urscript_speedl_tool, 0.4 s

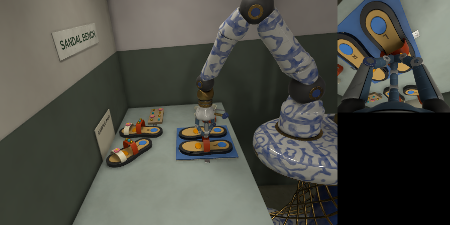R 120 549 856, -1 100 0, -89 -1 -46, 0, tips 0 -6 143, 5 4 143, -6 5 144. Base. Camera 638, -4 44 90, 100 9 0

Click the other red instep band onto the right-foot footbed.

speedl(in_tool([-0.084, -0.092, -0.063, 0.10, -0.22, 0.72]), a=5)
rq_move(209)
set_thumb([0.000, -0.049, 0.015])
set_index([0.051, 0.031, 0.022])
set_middle([-0.054, 0.029, 0.022])
set_base([0.000, 0.000, 0.000])
